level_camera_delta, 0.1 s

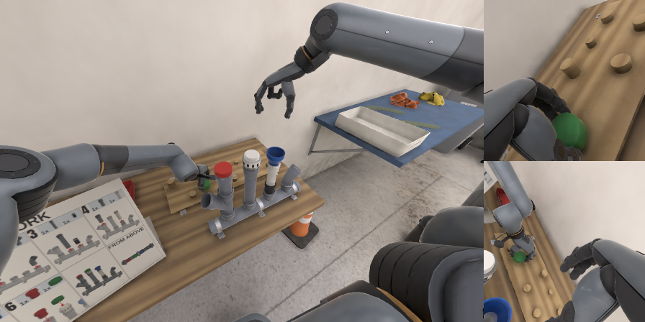R 96 218 477, 0 100 -1, -89 1 46, 70, tips 17 3 123, 28 90 125, 6 90 125, -13 40 67. L -169 571 491, -1 100 0, -2 0 -100, 46, tips 16 -16 124, 26 -78 125, 6 -79 125, -13 -40 62. Base. Head -19 41. Camera 614, 0 66 75, 100 0 0

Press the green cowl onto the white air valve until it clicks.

R500500500500500500499t500499500i500500500m500501500r500500500 L501458500500500500486t505455483i498525494m500526492r500500498 B500500500
